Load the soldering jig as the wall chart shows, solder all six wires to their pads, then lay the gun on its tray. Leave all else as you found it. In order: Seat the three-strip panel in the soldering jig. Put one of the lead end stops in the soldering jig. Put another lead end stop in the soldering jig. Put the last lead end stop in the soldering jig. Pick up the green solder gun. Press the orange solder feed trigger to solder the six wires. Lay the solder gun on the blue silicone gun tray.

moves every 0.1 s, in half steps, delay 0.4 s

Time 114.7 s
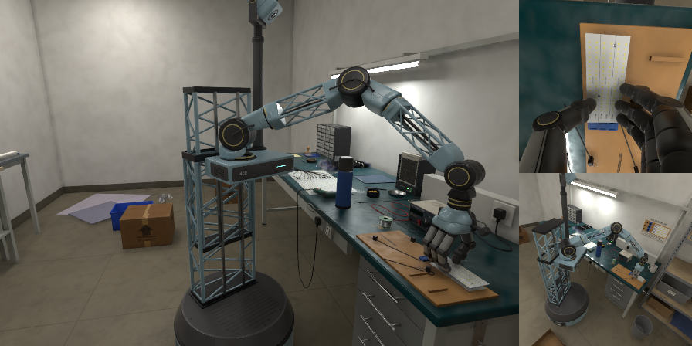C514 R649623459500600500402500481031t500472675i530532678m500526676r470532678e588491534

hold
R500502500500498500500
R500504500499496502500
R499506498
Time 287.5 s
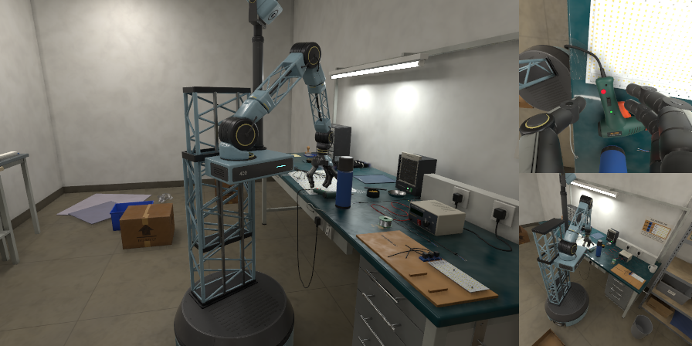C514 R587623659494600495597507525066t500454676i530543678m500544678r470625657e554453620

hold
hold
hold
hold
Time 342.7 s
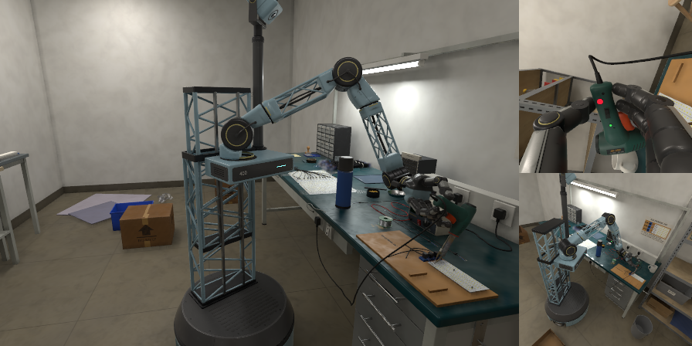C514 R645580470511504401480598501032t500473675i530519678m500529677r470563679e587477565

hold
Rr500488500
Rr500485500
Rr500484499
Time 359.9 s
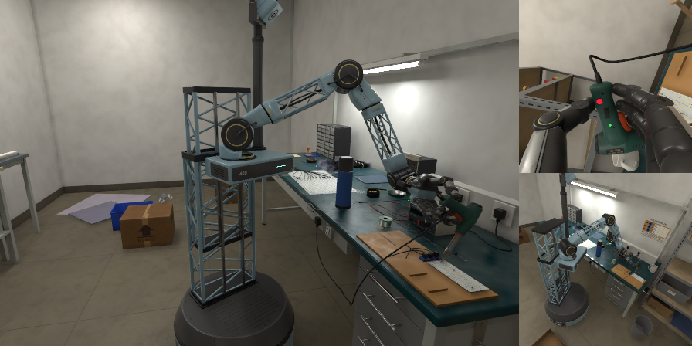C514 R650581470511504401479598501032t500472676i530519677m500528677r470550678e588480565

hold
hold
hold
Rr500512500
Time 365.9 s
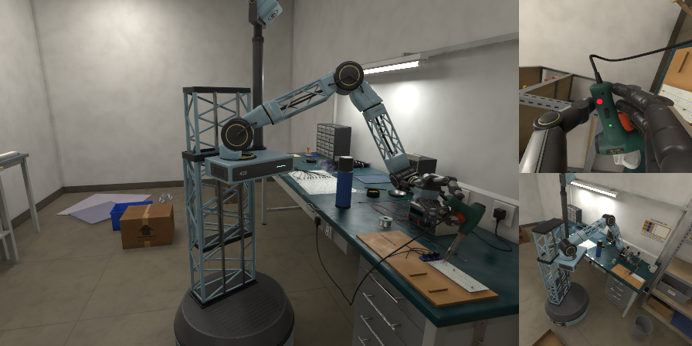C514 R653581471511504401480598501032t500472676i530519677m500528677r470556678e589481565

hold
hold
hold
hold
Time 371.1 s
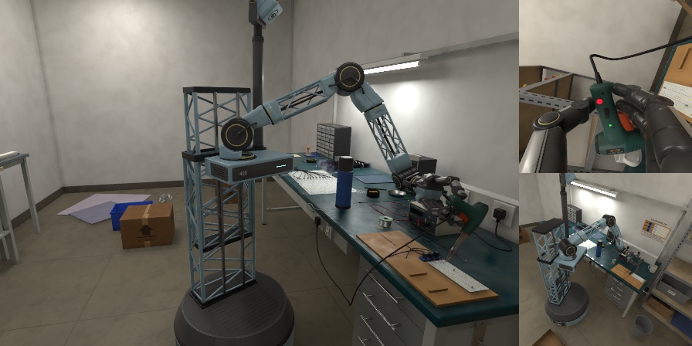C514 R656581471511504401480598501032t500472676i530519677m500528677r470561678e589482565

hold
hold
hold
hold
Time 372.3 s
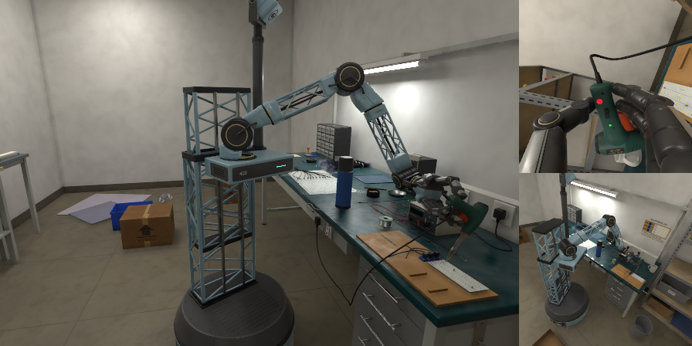C514 R656581471511504401480598501032t500472676i530519677m500528677r470561678e589482565

hold
hold
hold
hold
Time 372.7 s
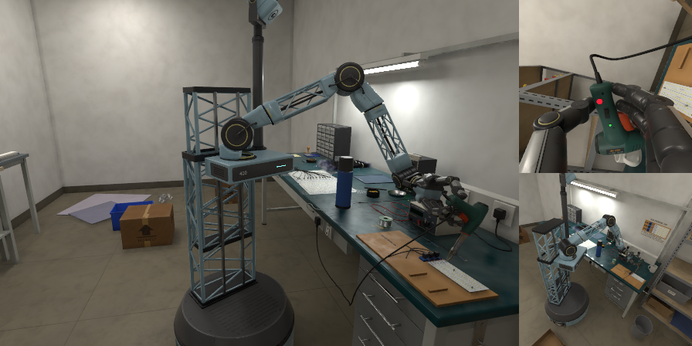C514 R656581471511504401480598501032t500472676i530519677m500528677r470561678e589482565

hold
hold
hold
hold
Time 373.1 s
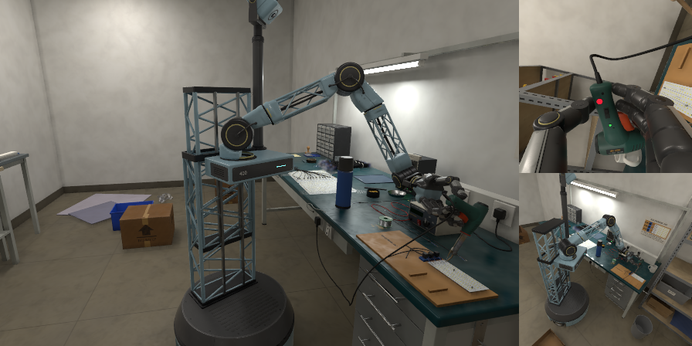C514 R656581471511504401480598501032t500472676i530519677m500528677r470561678e589482565

hold
hold
hold
hold
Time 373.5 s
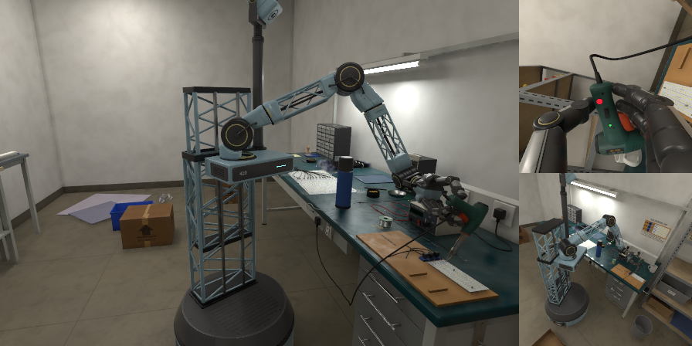C514 R656581471511504401480598501032t500472676i530519677m500528677r470561678e589482565

Rr500491500
hold
Rr500490500
Rr500485500
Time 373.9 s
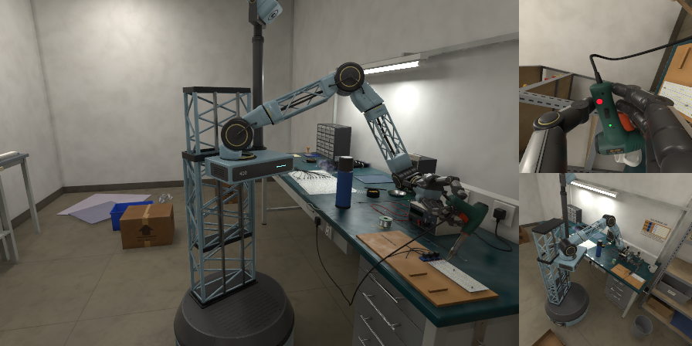C514 R656581471511504401480598501032t500472676i530519677m500528677r470561678e589482565

Rr500484500
Rr500484499
R500500500
hold
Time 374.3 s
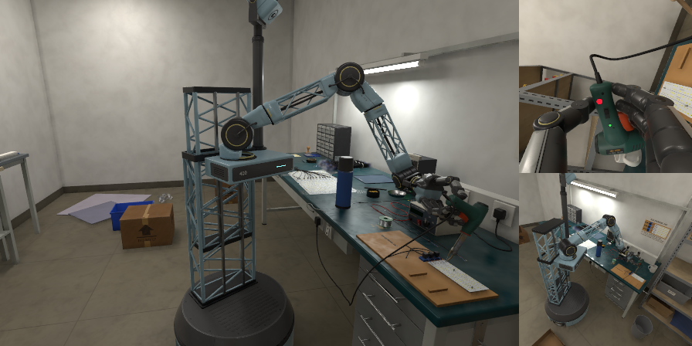C514 R656581471511504401480598501032t500472676i530519677m500528677r470556678e589482565

hold
hold
hold
hold
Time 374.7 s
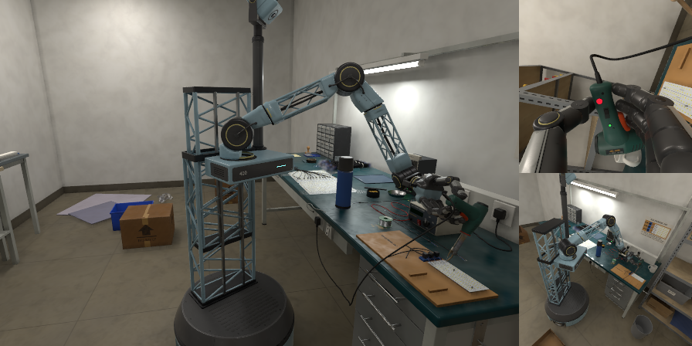C514 R656581471511504401479598501032t500472676i530519677m500528677r470550678e589482565

hold
Rr500502500
Rr500515500
Rr500516499
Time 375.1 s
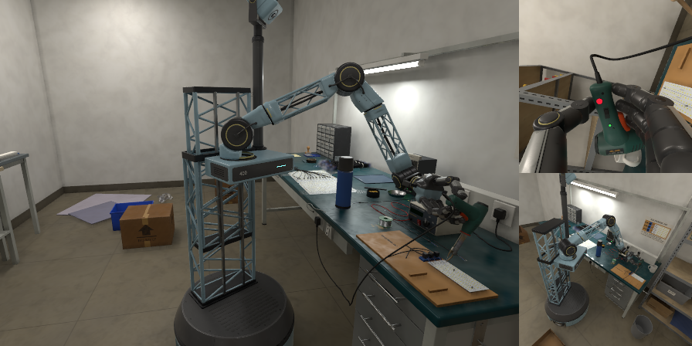C514 R656581471511503401480598501032t500472676i530519677m500528677r470550678e589482565

Rr500516498
Rr500506499
Rr500497500
Rr500492501
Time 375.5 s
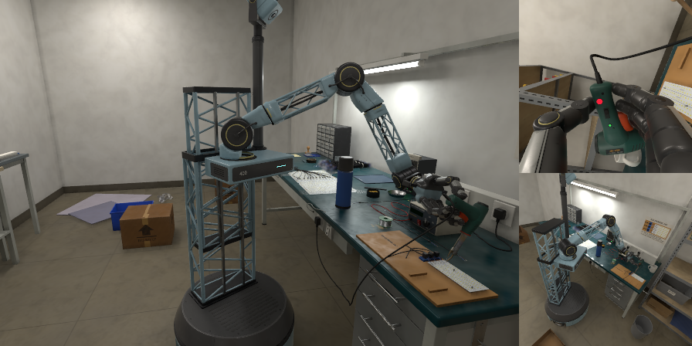C514 R656581471511504401480598501032t500472676i530519677m500528677r470562678e589482565

hold
hold
hold
hold
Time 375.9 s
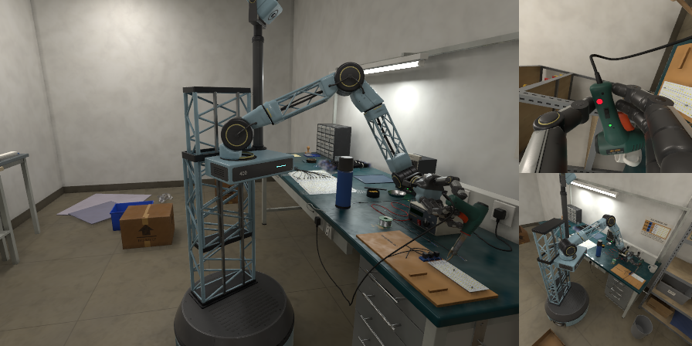C514 R656581471511504401480598501032t500472676i530519677m500528677r470565677e589482565

hold
hold
hold
hold
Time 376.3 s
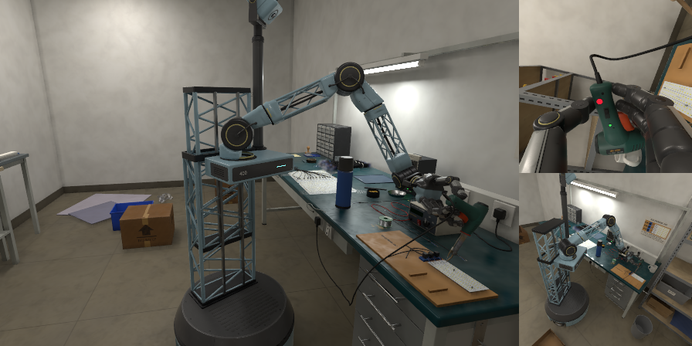C514 R656581471511504401480598501032t500472676i530519677m500528677r470562678e589482565

R499498498
R499494498
R500488500
R500484500
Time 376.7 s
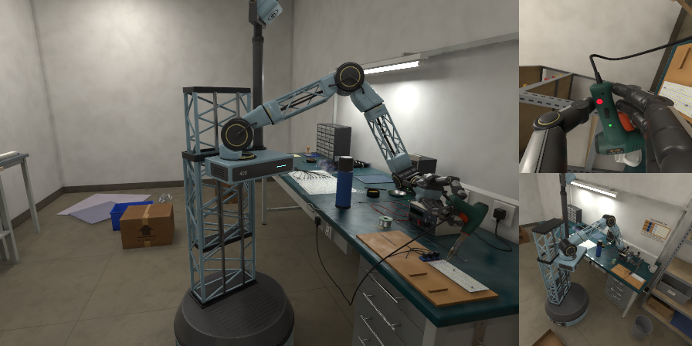C514 R656581471511504401480598501032t500472676i530519677m500528677r470562678e589482565

R500482500
R499486498
R500490500
hold
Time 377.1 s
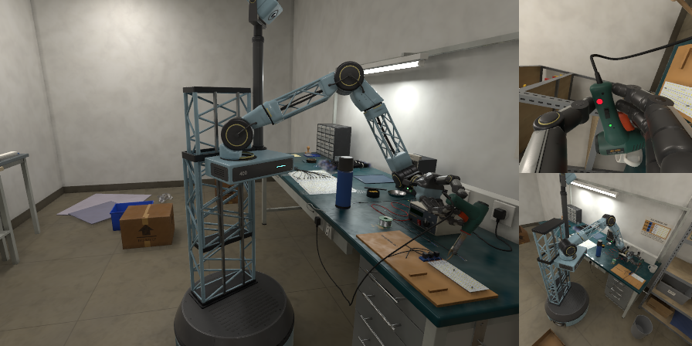C514 R656579471511504401480598502032t500473676i530519677m500528677r470562678e588480565

hold
hold
hold
hold
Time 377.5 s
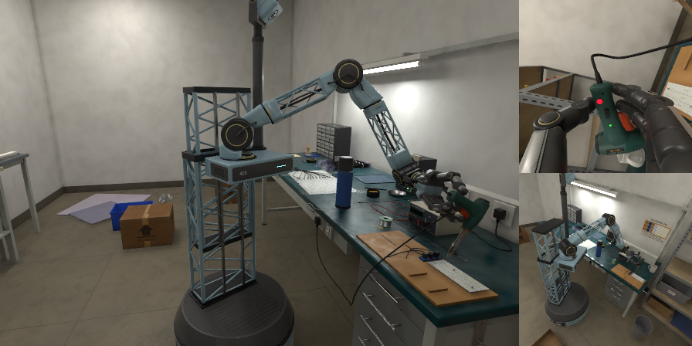C514 R656577471511504401480598502032t500473676i530519677m500528677r470562678e588479565

hold
hold
hold
hold
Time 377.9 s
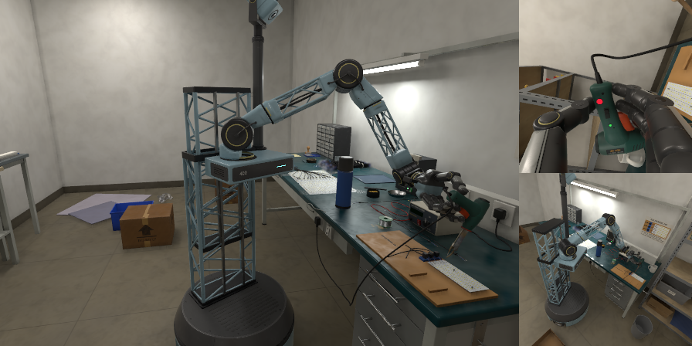C514 R656577471511504401480598502032t500473676i530519677m500528677r470562678e588479565

hold
hold
hold
hold
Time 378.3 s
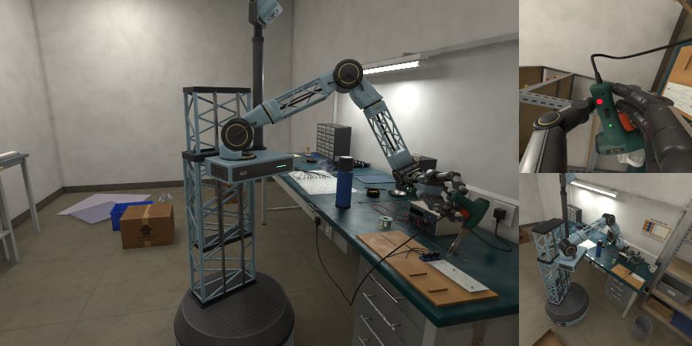C514 R656577471511504401480598502032t500473676i530519677m500528677r470562678e588479565

hold
hold
hold
hold
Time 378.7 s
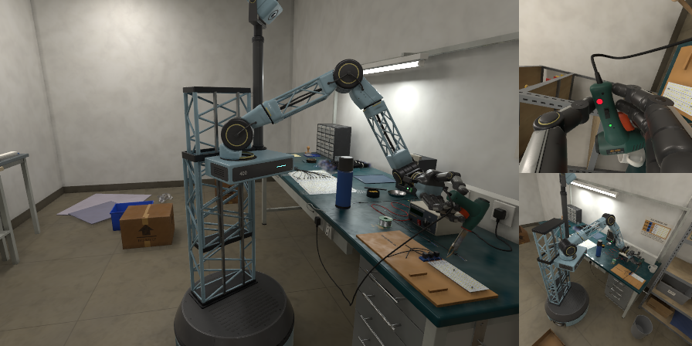C514 R656577471511504401480598502032t500473676i530519677m500528677r470562678e588479565

hold
hold
hold
hold
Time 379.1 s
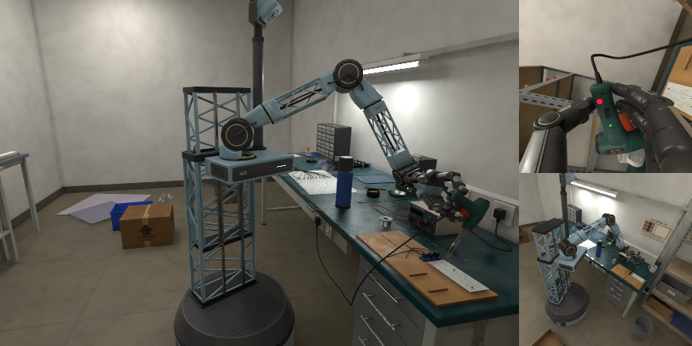C514 R656577471511504401480598502032t500473676i530519677m500528677r470562678e588479565

hold
hold
hold
hold
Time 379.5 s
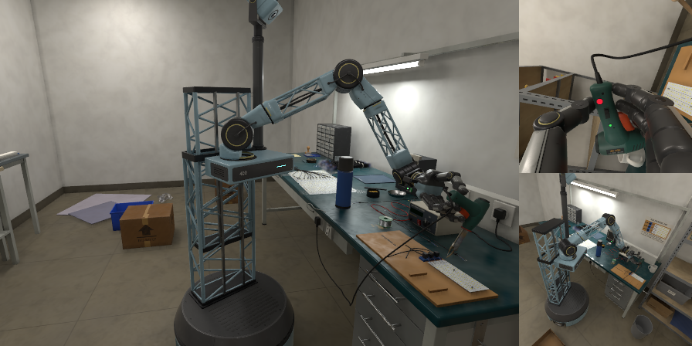C514 R656577471511504401480598502032t500473676i530519677m500528677r470562678e588479565

hold
hold
hold
hold
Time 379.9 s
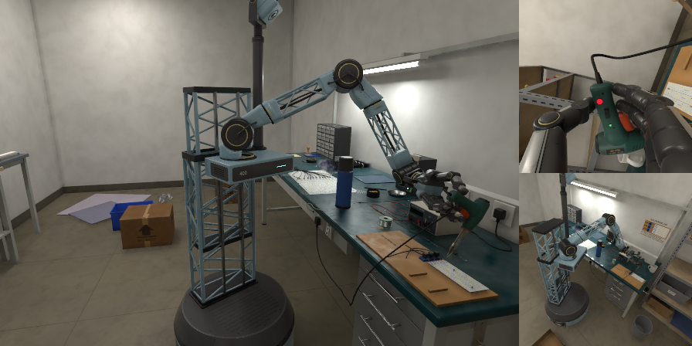C514 R656577471511504401480598502032t500473676i530519677m500528677r470562678e588479565

hold
hold
hold
hold
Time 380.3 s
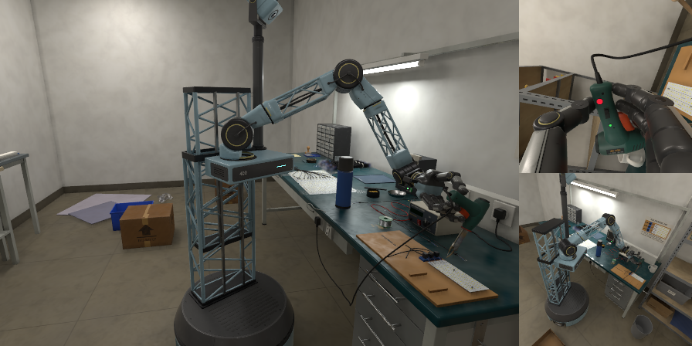C514 R656577471511504401480598502032t500473676i530519677m500528677r470562678e588479565

hold
hold
hold
hold
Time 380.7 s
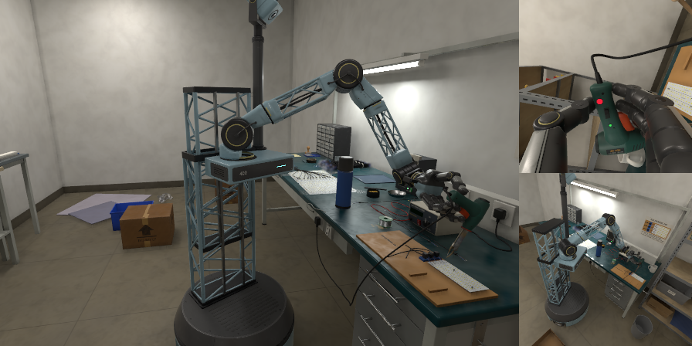C514 R656577471511504401480598502032t500473676i530519677m500528677r470562678e588479565

hold
hold
hold
hold
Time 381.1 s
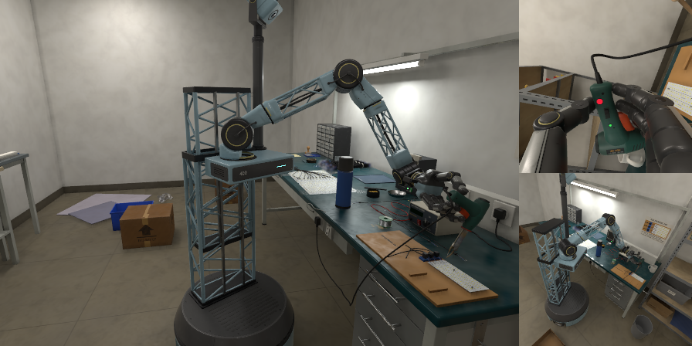C514 R656577471511504401480598502032t500473676i530519677m500528677r470562678e588479565

hold
hold
hold
hold
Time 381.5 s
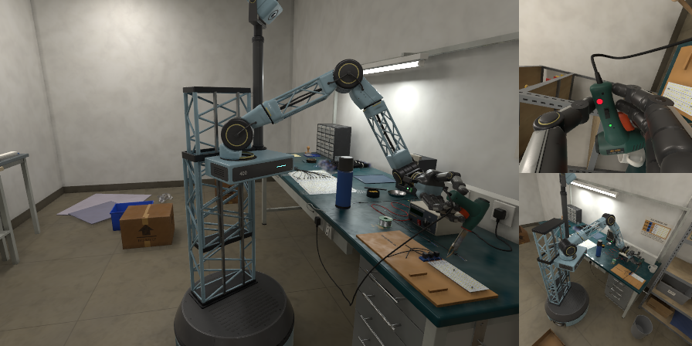C514 R656577471511504401480598502032t500473676i530519677m500528677r470562678e588479565

hold
hold
hold
hold
